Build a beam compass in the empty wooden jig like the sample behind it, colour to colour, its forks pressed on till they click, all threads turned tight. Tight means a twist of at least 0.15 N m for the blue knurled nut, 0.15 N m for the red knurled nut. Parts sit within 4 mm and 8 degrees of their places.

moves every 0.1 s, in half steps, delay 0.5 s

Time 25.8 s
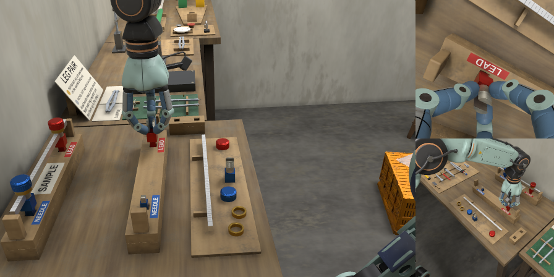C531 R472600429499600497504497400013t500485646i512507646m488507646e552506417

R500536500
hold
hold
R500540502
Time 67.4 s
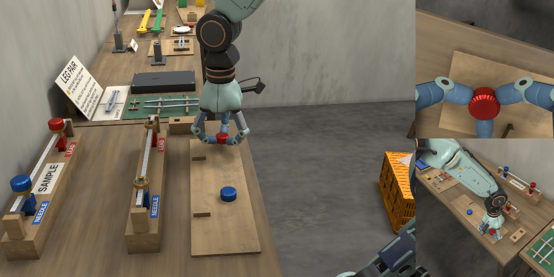C531 R507615441500600500484500401025t500479632i518510632m483510632e565491420

R420456473500426500500
R428466476500426500500
R438476478498428500500
R455488484498444500500
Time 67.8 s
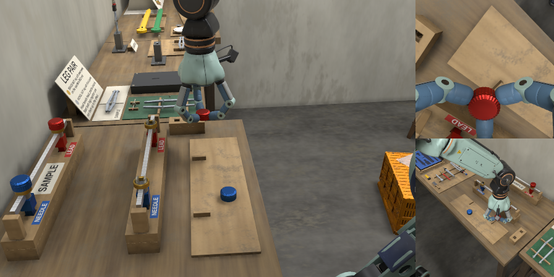C531 R496599437500600500529500404025t500479632i518510632m483510632e566489418

R473498492500462500500i495497497m504497498
R487508496500482500500
R496514499500494502500
R500510500
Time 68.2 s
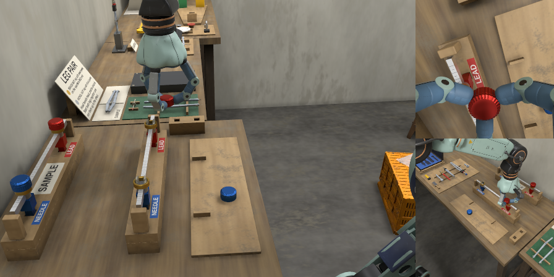C531 R479589431500600501576500435025t500479632i518510632m483510632e559497416

hold
hold
hold
R502516502502500502500t500505498i493496496m507496496
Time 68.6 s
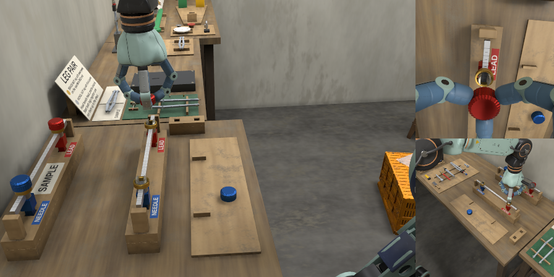C531 R472588429501600500592499462025t500479632i518510632m483509632e554503416

R502528502i492496495
R502530500502500502500t500505497
R500524500
R502518500i493496496
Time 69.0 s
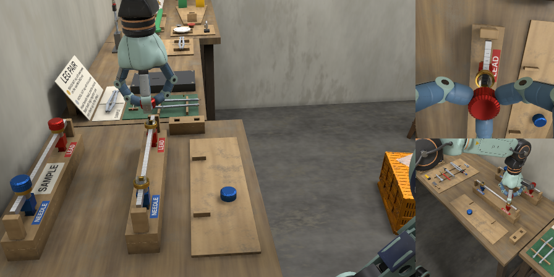C531 R472589429500600500593500462025t500479632i518510632m483509632e554503416

R500514500m508496496
R500510500
R500508500500508500500
R500506500500546500500
